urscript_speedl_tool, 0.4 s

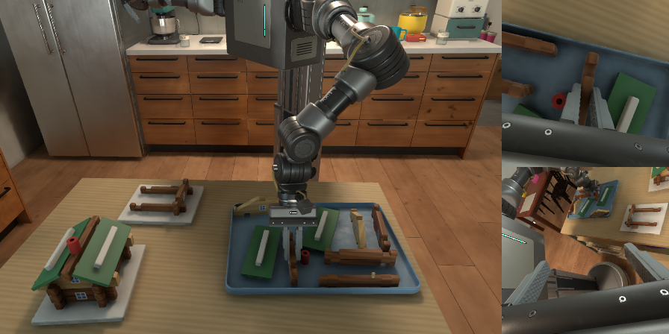R -327 118 1239, 58 59 -55, -81 38 -45, 110. L 88 593 595, 0 90 -43, -100 0 1, 15. Base. Camera 639, -1 51 86, 100 2 0

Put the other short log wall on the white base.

speedl(in_tool([0.000, 0.000, 0.000, 0.00, 0.00, 0.00]), a=5) # right
rq_move(0) # right
speedl(in_tool([0.028, 0.032, -0.100, 0.00, 0.00, 0.00]), a=5) # left
rq_move(255) # left
set_base([0.000, 0.000, 0.000])
